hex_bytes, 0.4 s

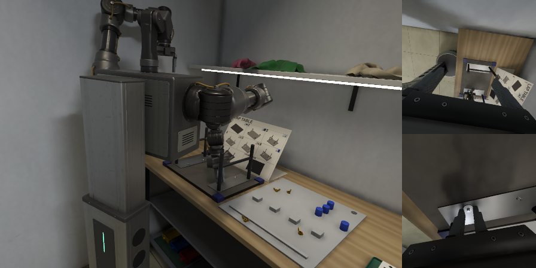R 128 538 1033, 18 96 -21, 78 0 63, 19. L -201 45 1339, 0 100 0, 83 0 55, 110. Base. Camera 573, 2 29 96, 100 -6 0

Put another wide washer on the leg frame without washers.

800800800800800800B9F800800800800800800000800800800
